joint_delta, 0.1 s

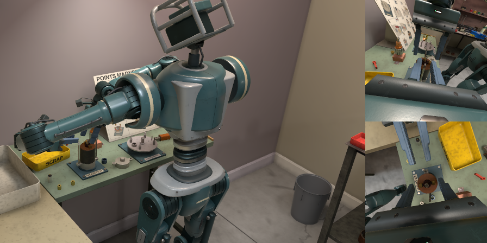R joints 81 -8 -102 77 -94 57 -6, 389 196 974, -1 35 -94, 100 2 0, 61. L joints 36 70 -67 85 -20 68 -117, 388 262 985, 3 -97 -24, -100 -3 0, 22. Torso joints 508. Base. Camera -1000 974 1891, 65 -61 -46, -64 -76 11

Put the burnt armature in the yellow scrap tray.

R498501498501498498502500 B500500500
